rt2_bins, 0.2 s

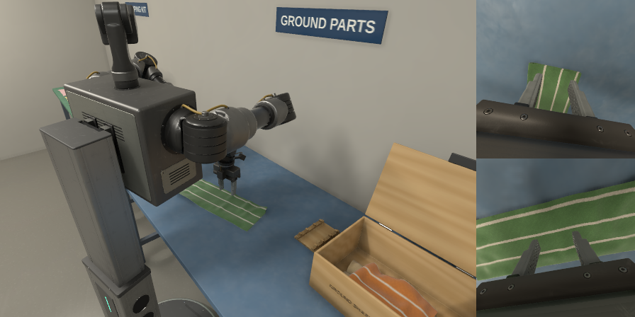R 399 -34 67, 0 0 -100, 0 -100 0, 56. L 369 234 132, 0 0 -100, 100 0 0, 45. Base. Camera -370 -711 803, 68 54 -49, 62 -79 -1

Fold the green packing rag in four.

0 120 144 132 128 128 128 125 128 128 128 128 128 128 151 128 128 128
